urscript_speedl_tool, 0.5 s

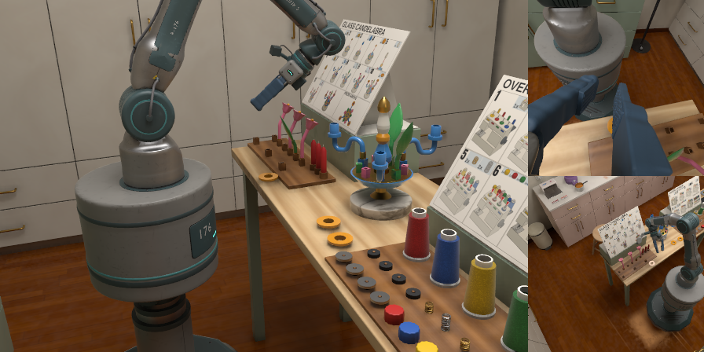R -32 341 1426, -75 66 1, 12 12 98, 26. Base. Camera 1330, -2 36 93, 100 5 0

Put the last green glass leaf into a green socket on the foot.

speedl(in_tool([-0.045, 0.090, -0.001, 1.07, -0.77, -1.00]), a=5)
rq_move(181)
set_base([0.000, 0.000, 0.000])
